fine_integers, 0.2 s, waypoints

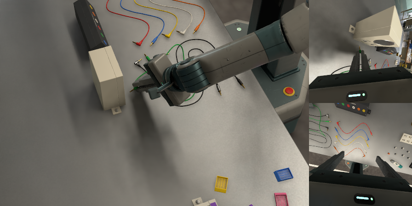R 442 5 237, 0 0 -100, 0 -100 0, 128. L 648 344 22, 29 -63 -72, 26 -67 69, 7. Camera 976 1155 1133, -25 -54 -81, -90 43 -1
44193,515,23736,31396,-5,-41,12800,64834,34401,2228,23434,4574,2220,657

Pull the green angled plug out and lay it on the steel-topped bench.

44183,504,23732,31408,-5,-25,12800,64791,34363,1987,23322,5011,2004,0
